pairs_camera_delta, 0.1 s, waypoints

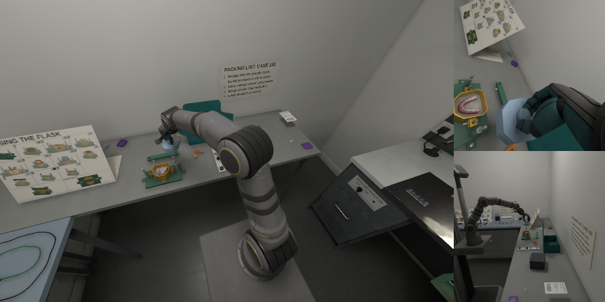R -263 -47 690, -1 61 79, -71 -56 42, 18, tips 12 22 104, 18 53 106, 3 52 105. Base. Camera 705, 0 -67 -74

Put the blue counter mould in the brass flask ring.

position x=-74 y=+84 z=+27 rotation rx=+0.8 ry=-6.5 rz=-7.0 grip=-15 thumb thumb_x=+2 thumb_y=+22 thumb_z=-8 index index_x=-1 index_y=-17 index_z=-6 middle middle_x=+0 middle_y=-6 middle_z=-3 | base forward=-1 left=+1 turn_left=+0.0
